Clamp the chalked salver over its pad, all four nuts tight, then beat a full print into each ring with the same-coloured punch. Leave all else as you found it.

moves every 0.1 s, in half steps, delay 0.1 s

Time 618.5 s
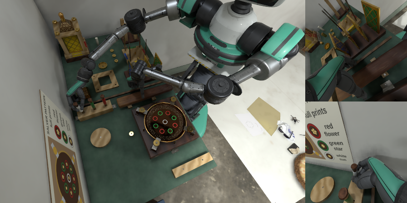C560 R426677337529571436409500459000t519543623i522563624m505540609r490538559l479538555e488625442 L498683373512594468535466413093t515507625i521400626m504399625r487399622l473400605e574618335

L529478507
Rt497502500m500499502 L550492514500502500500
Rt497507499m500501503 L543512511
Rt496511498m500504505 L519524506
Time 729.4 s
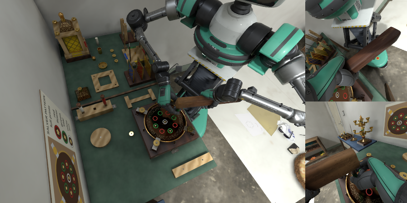C560 R546663334568566467457500410000t521539624i522559623m503535607r490538559l479538555e490631450 L583656338505596471510471405000t517447619i521438624m504445623r488445620l472435609e657607301

L500406554e459474489
L499486548e473494493
hold
hold
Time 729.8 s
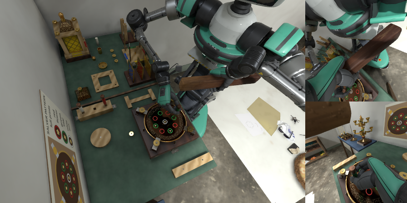C560 R546663334568566467457499410000t521539624i522559623m503535607r490538559l479538555e490631450 L582630344503595470510470405000t517447619i521438624m504445623r488445620l472434609e650599299

hold
R499496504 L492496504
R492488506 L479496508
R467486511 L460498514503498499500
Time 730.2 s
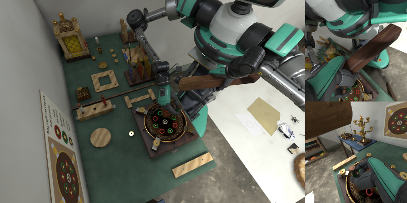C560 R546663334568566467457500410000t521539624i522559623m503535607r490538559l479538555e490630450 L581631344504596471510470405000t517447619i521438624m504445623r488445620l472434609e650599299

R440490519 L443498520
R423494526500502500500 L435498526503498497500
R424496526 L435496526
R446502518 L452496518
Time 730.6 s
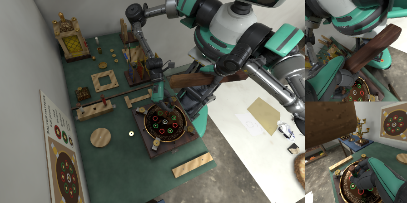C560 R536661337567566467456500410000t521539624i522559623m503535607r490538559l479538555e488625456 L571631347506596472511471405000t517447619i521438624m504445623r488445620l472434609e637600297

R469506511 L471496512
L490496505
hold
hold
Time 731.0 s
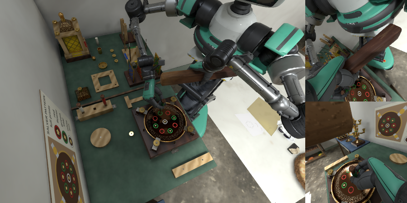C560 R527662340567566467456500410000t521539624i522559623m503535607r490538559l479538555e487622461 L564631350506596472511472405000t517447619i521438624m504445623r488445620l472434609e628600297

L500498500
hold
R500496500
R500492500
